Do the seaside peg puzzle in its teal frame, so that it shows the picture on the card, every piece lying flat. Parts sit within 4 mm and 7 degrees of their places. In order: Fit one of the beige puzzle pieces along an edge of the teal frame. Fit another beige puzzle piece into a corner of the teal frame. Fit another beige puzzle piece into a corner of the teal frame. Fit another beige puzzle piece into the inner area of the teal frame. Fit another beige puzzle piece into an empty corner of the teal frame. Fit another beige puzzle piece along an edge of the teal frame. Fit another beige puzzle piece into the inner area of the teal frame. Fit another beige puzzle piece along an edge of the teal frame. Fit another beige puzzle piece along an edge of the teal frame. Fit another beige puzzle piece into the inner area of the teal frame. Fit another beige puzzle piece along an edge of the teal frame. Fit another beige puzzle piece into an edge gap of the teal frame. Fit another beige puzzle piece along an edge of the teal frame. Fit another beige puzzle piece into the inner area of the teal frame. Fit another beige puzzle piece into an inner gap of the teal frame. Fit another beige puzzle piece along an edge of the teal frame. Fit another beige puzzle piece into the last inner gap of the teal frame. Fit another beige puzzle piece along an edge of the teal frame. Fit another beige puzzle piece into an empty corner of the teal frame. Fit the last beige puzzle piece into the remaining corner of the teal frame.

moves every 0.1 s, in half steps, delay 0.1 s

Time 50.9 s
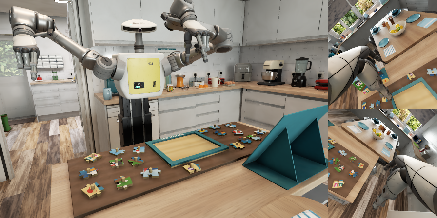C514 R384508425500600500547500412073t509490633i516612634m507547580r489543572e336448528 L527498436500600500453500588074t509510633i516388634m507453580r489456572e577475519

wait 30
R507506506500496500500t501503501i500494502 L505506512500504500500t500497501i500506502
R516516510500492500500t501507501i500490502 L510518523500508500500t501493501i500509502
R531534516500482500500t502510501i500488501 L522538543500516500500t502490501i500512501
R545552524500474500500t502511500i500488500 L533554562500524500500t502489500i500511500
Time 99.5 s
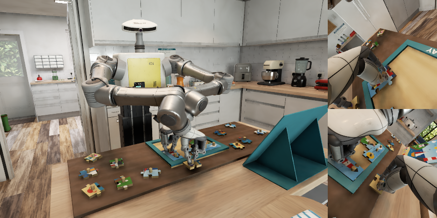C514 R522588414500600500581500559000t517539635i517563636m507547573r490545565e431527443 L502591444495600499596505526003t516463635i517436637m507452572r489455564e578530520

L499490502t499507499i499493499m500500502r500501502
L499488504r500501504
L499484504t499503500i499496499m500500502r500501505
R499496504 L501480504500502500500m500500502r500500505
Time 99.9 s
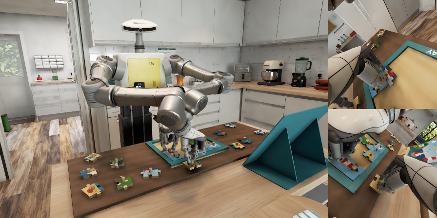C514 R522588414500600500581500559000t517539635i517563636m507547573r490545565e431527443 L502589444495600499596505526012t515469634i517430636m507452574r489456568e579529520

R499486504e509486498 L512474511500506500500m500500502r500500503
R499474504e502482499 L527472524500512500500t500499500m500500502
R500464515498508499500 L556476548499522498500i500501500m500500502r500500501e536480528
R501464535500520500500 L583482569499534498500m499500502e549482544
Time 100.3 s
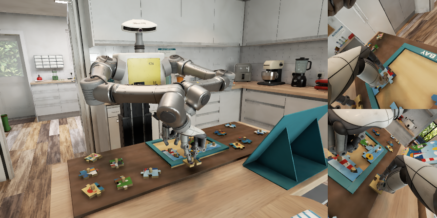C514 R522584414500600499582500557000t517539635i517563636m507547573r490545565e428524442 L508584449496600499598504517011t515469634i517430636m507453577r489456571e584525523

R501468568499544502500 L599486582499542498500m499500502
R501478599499564502500 L601490586501546498500m500500502
R498486619500572500500e426510499 L600492584501544498500m500500502
R499488624501572498500e455536507 L597494581503542497500m500500502
